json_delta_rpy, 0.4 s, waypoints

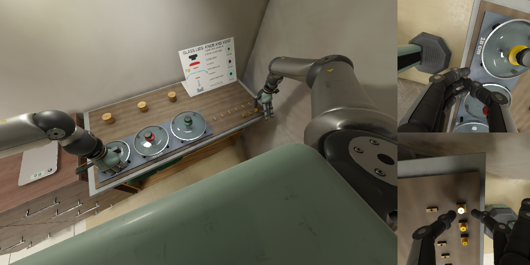R 514 -627 50, -1 0 -100, -100 -6 1, 28, tips 0 -24 145, 23 102 129, 0 22 147, -23 102 129. L 407 227 156, 0 0 -100, 98 20 0, 0, tips 0 8 141, 23 3 144, 0 -4 146, -23 3 144. Base. Camera 116 -27 736, 47 -20 -86, -38 -92 0

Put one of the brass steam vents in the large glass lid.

{"right": {"position": {"x": 2.5, "y": 0.4, "z": -11.8}, "rotation": {"roll": -0.1, "pitch": -0.1, "yaw": -0.1}, "thumb": {"thumb_x": 0.0, "thumb_y": 0.1, "thumb_z": 0.1}, "index": {"index_x": 0.0, "index_y": -0.1, "index_z": 0.1}, "middle": {"middle_x": 0.0, "middle_y": -0.2, "middle_z": 0.0}, "ring": {"ring_x": 0.0, "ring_y": -0.1, "ring_z": 0.1}}, "left": {"position": {"x": -0.2, "y": -0.1, "z": 0.1}, "thumb": {"thumb_x": 0.0, "thumb_y": 0.6, "thumb_z": 0.2}, "index": {"index_x": 0.0, "index_y": -2.1, "index_z": 0.9}, "middle": {"middle_x": 0.0, "middle_y": 2.5, "middle_z": -0.8}, "ring": {"ring_x": 0.0, "ring_y": -2.5, "ring_z": 0.9}}, "base": {"forward": 0.0, "left": 0.1, "turn_left": 0.0}}
